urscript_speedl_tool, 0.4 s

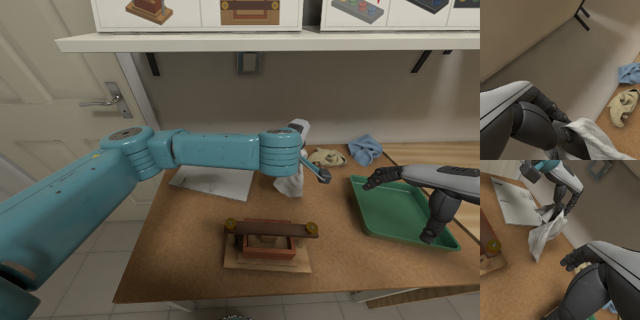R 311 290 169, 0 100 0, -30 0 95, 96, tips 15 -12 123, 21 105 124, 4 107 125. L 160 289 366, 22 87 45, -38 50 -78, 0, tips 15 -37 125, 22 -51 126, 5 -50 127. Base. Head 11 43. Camera 517, 0 68 73, 100 0 0

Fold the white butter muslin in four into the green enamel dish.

speedl(in_tool([0.000, 0.000, 0.000, 0.00, 0.00, 0.00]), a=5) # right
rq_move(0) # right
set_thumb([0.000, 0.000, 0.000]) # right
set_index([0.000, 0.000, 0.000]) # right
set_middle([0.000, 0.000, 0.000]) # right
speedl(in_tool([0.040, 0.045, -0.145, 0.17, 0.08, 0.12]), a=5) # left
rq_move(255) # left
set_thumb([0.000, 0.000, 0.000]) # left
set_index([0.000, 0.000, 0.000]) # left
set_middle([0.000, 0.000, 0.000]) # left
set_base([0.000, 0.000, 0.000])
set_head([0.00, 0.00])
